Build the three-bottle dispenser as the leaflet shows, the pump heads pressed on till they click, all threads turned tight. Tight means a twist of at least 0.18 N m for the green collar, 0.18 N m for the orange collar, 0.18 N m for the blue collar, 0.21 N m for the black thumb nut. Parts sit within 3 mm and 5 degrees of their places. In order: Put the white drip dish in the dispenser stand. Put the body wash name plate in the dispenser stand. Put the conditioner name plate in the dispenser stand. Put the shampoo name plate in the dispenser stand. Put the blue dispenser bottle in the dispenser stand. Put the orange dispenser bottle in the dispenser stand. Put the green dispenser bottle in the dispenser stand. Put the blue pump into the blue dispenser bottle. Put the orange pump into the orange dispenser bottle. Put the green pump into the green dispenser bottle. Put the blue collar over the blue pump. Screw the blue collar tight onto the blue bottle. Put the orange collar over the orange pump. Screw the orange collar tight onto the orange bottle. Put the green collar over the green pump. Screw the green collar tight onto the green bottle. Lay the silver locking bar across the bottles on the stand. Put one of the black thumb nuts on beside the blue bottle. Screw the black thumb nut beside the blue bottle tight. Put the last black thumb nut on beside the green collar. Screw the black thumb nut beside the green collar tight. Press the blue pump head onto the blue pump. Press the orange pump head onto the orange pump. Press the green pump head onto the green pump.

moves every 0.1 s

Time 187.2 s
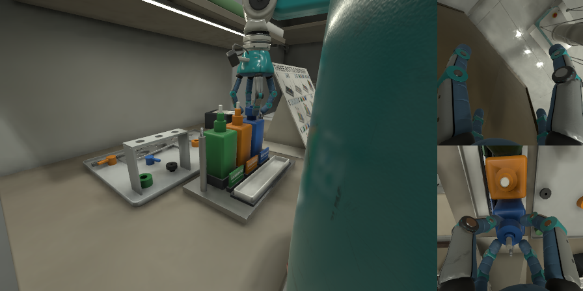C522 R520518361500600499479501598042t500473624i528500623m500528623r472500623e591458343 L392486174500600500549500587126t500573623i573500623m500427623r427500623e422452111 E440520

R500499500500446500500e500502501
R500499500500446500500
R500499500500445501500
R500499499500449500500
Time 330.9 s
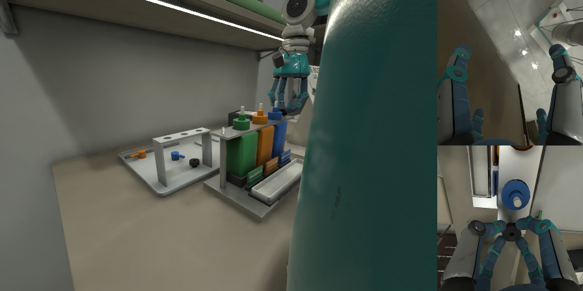C522 R543519369498600499500501600024t500483623i520500623m500521623r482500623e598440327 L392487174500600500549500587126t500573623i573500623m500427623r427500623e422452111 E440520

R499499500499554500500t500510494i480500491m500481491r516500491
R500499500499554500500e497497500
R500498499499554500500i483500492m500483492r515500492
R500498499499554500500t500509496
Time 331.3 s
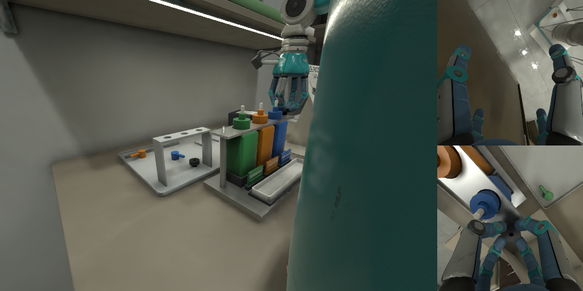C522 R543519369498600499572502570021t500484622i518500623m500519623r483500622e597438327 L392486174500600500549500587126t500573623i573500623m500427623r427500623e422452111 E440520

R500498500499554500500r514500493
R500498500499554500500t500510495i481500490m500482491r516500491
R500498500500554500500t500509496i483500492m500484493r514500493e497496499
R499498500500554500500
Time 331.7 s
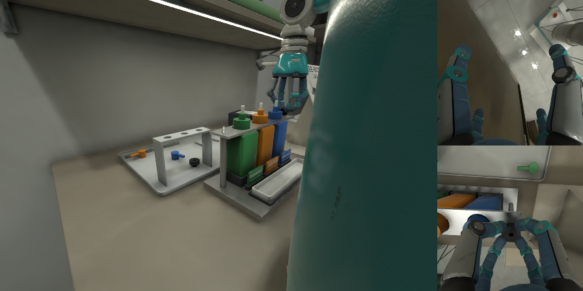C522 R543519369498600499600502496021t500484622i518500623m500519623r483500622e595435326 L392486174500600500549500587126t500573623i573500623m500427623r427500623e422452111 E440520

R499498500499554501500t500509495
R500498500499554501500
R500498500499554500500
R500498500499549500500e496495500
